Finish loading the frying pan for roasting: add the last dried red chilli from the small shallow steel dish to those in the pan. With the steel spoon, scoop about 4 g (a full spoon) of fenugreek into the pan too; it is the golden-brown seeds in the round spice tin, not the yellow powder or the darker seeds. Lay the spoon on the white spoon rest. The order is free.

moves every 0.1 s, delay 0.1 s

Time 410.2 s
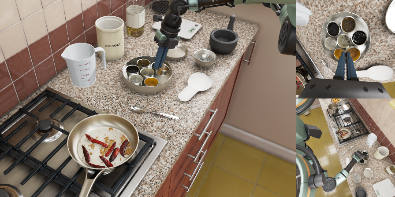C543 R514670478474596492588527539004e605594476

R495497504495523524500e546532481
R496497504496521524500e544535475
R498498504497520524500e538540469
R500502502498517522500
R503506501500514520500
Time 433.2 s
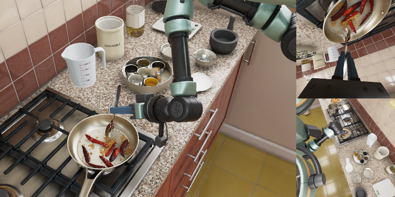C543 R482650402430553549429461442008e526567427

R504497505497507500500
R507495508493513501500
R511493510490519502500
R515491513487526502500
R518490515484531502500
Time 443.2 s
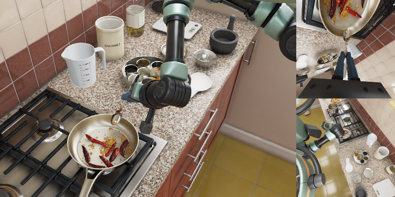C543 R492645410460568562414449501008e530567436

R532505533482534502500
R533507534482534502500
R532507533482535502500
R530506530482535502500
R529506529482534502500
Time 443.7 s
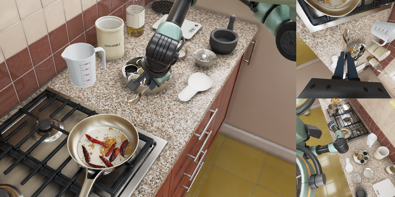C543 R509647427496587548441459570008e548571459

R528506532483532502500
R527507535485530502500
R526509537488524501500e559515520
R525510538491517501500e554516513
R523511538493513501500e548511507
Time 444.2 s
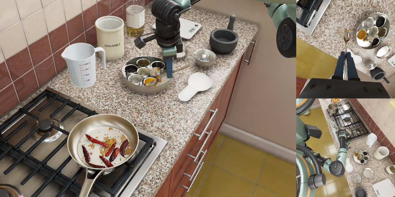C543 R525651445512598516493484599008e580577475

R523511539495511500500
R523511539495510500500
R521512538495510500500
R517514536496509499500
R511515531496507497500
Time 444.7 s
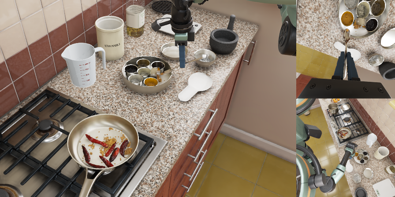C543 R537657467513599501516497599008e603583477

R499518520497504494500
R489520509498502492500
R486519503499500495500
R489517502
R491514502501500503500
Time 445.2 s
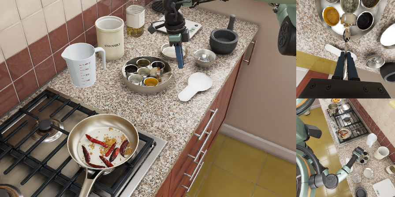C543 R536667476522597494523500597008e596588477

R491511502502500505500
R492508502502500506500
R493506501501500507500
R494505501501500507500
R495504501502500508500
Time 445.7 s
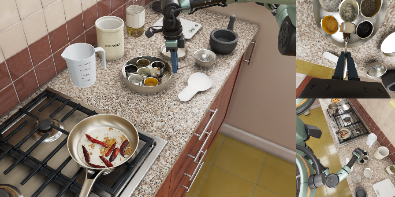C543 R532673477513599497523500597008e596592477

R499503500503500512500
R502502500503500515500
R504501499503500516500
R505500499503500516500e543513488
R509500498503500513500e541512486
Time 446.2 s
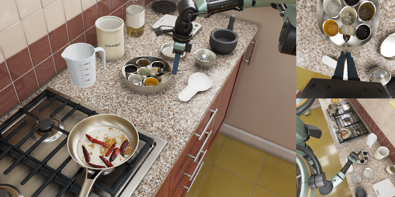C543 R532674477490599502523500597008e612594475

R513500497502500510500e536505486
R516500496502500509500e535503484
R516499496502500510500e537505480
R514496496503500512500e538508475
R510493498503500513500
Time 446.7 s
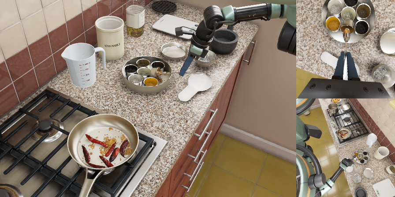C543 R539674476468594507523500597008e633599466

R505492499502500511500
R501494500501500507500
R500497500
hold
hold
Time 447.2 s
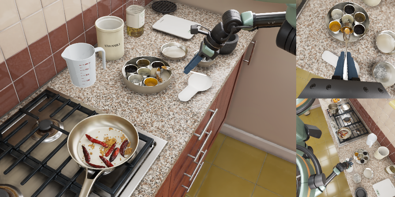C543 R541671475453588511523501597008e644601456

hold
R500500500501500500500
hold
hold
hold
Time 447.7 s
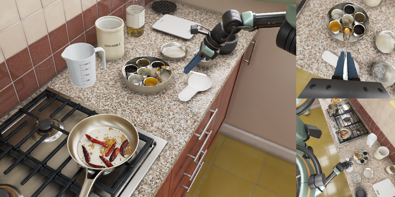C543 R541671475453588511523500597008e645601456

hold
hold
hold
hold
hold
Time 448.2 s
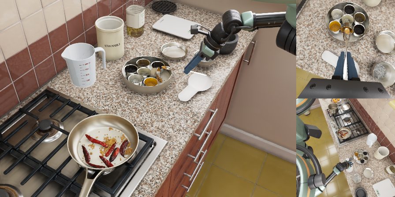C543 R541671475453588511523500597008e645601456

hold
hold
hold
hold
hold
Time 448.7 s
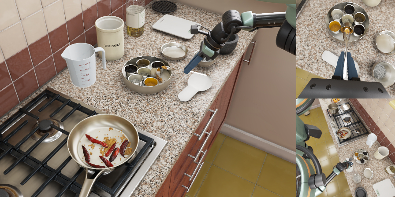C543 R541671475453588511523500597008e644601456

hold
hold
hold
hold
hold
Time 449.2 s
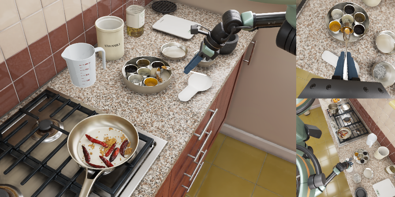C543 R541671475453588511523500597008e645601456

hold
hold
hold
R498499497500498501500
R496498494500496501500
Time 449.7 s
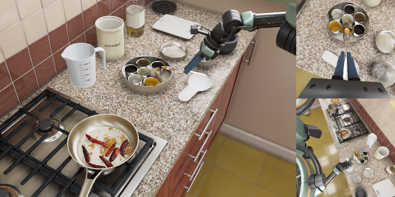C543 R541671475453587511522500597008e645601456

R493496489500492501500
R489493484500489502500
R485491478500485502500
R481491474500482502500
R478492472500481502500
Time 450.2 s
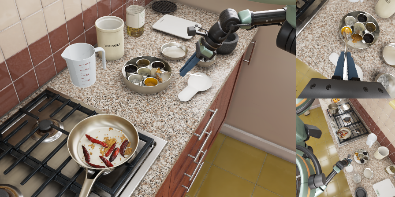C543 R535667466449586501502500600008e642599459

R476493470500480501500
R475496469500479500500
R473498468500479499500
R471498468501479499500
R470499467501479499500
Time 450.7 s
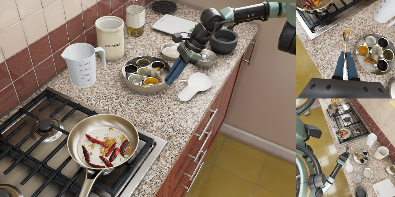C543 R521665449453586481463500593008e628598469

R469500467501479499500
R468499466501479499500
R467499465501479499500
R466499465501479499500
R467497467506480499500
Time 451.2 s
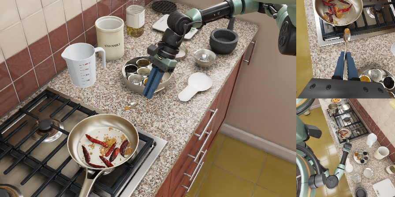C543 R503665430466588466429499570008e599598476

R470494470513481500500e439487493
R478491478522484501500e443476489
R484487485529488502500
R487486485532489503500
R488486483532489504500
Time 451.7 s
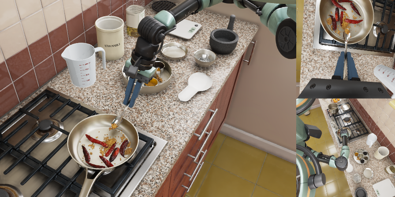C543 R490660417474596493411479541008e566587472

R489487482532489505500
R490488482531487505500
R490489486528483506500
R491490490525479507500
R492492491524477507500
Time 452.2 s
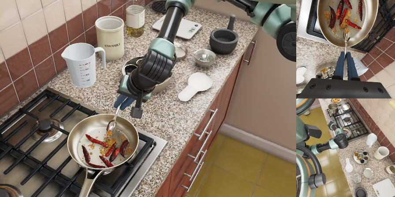C543 R484653409459583538410457496008e538572451

R493492490524477507500
R495493488524477507500
R497495487523477507500
R498496488521479506500
R499497490517483505500
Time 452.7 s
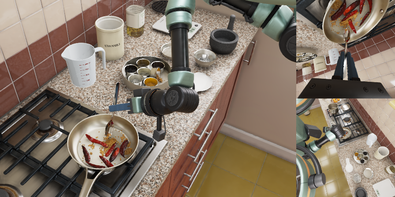C543 R481650402430556545430461440008e529568435

R499499493512488504500
R500499495508493502500
hold
hold
R500500500500500500500
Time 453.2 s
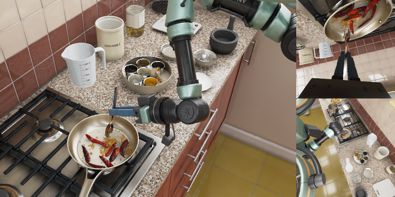C543 R481649399421545542443470424008e526568427

hold
hold
hold
hold
hold
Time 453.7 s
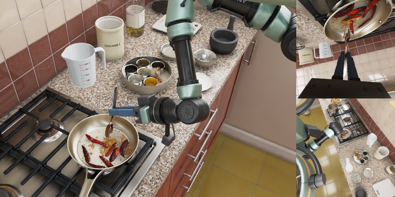C543 R481649399421545542443470424008e526568427

hold
R501499503498503501500
R503498505496507501500
R507495508492514501500
R510493512489520501500
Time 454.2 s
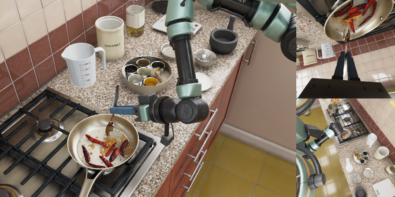C543 R482648401424546545437466430008e526568428

R514491515485527502500
R517490517483532503500e504497508
R520492519481535503500e507493511
R523494521481536503500e510488514
R528500527481535503500e516491525
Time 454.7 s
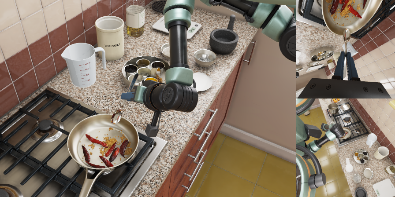C543 R491644410454562564415449489008e528568434

R531505532481535503500
R532508533480535503500
R532508532480536503500
R531507529481536503500
R529506528481535502500
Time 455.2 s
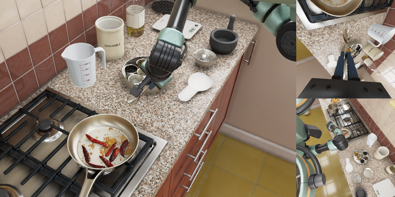C543 R508646427492584554436454562008e543567454

R528506528481534502500
R527506529481534503500
R526508533484530503500
R526509537487524502500
R525511539490518501500
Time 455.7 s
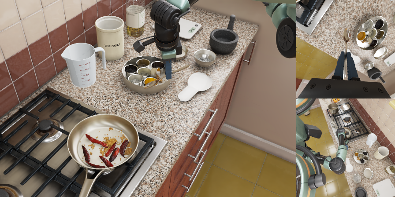C543 R524650444511597521490481598008e573573473

R523512540493514501500
R523512540494512500500e543512504
R523512539494511500500e540512501
R522512539494511501500e536512499
R518513536495510500500
